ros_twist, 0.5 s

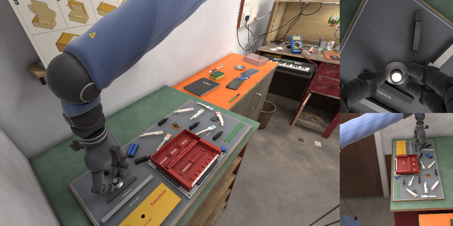R 902 63 47, -1 0 -100, 6 -100 0, 32, tips 0 -28 177, 15 26 178, -15 27 178. Camera 629 293 524, 25 -75 -60, -96 -29 -4

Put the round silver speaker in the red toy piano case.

twist: {linear: {x: 0.000, y: -0.001, z: -0.009}, angular: {x: 0.00, y: 0.00, z: 0.00}}
gripper: {position: 0.032}
thumb: {thumb_x: 0.000, thumb_y: 0.000, thumb_z: 0.000}
index: {index_x: 0.000, index_y: 0.000, index_z: 0.000}
middle: {middle_x: 0.000, middle_y: 0.000, middle_z: 0.000}
